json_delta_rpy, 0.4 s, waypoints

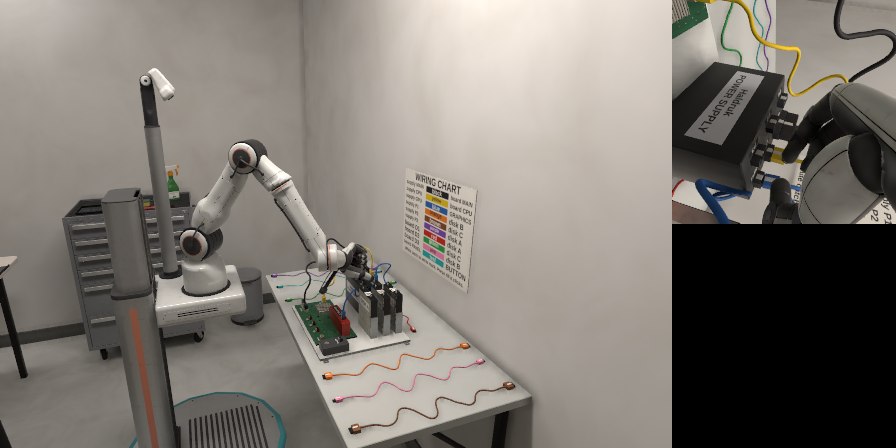R 653 -122 165, 86 -2 -52, 3 100 2, 9, tips 24 45 155, 25 88 157, 9 62 105, -14 57 93, -30 55 83. Base. Camera 36 -1452 814, 33 90 -29, 94 -34 -1

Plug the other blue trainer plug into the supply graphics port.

{"arm": {"position": {"x": 7.7, "y": 0.3, "z": -1.1}, "rotation": {"roll": -0.9, "pitch": 0.6, "yaw": 7.3}, "thumb": {"thumb_x": -0.4, "thumb_y": 0.1, "thumb_z": 0.0}, "index": {"index_x": -0.4, "index_y": 0.3, "index_z": 0.3}, "middle": {"middle_x": -0.1, "middle_y": 0.3, "middle_z": 0.4}, "ring": {"ring_x": 0.0, "ring_y": 0.1, "ring_z": 0.7}, "little": {"little_x": 0.2, "little_y": 0.6, "little_z": 1.1}}, "base": {"forward": 0.0, "left": 0.1, "turn_left": 0.0}}
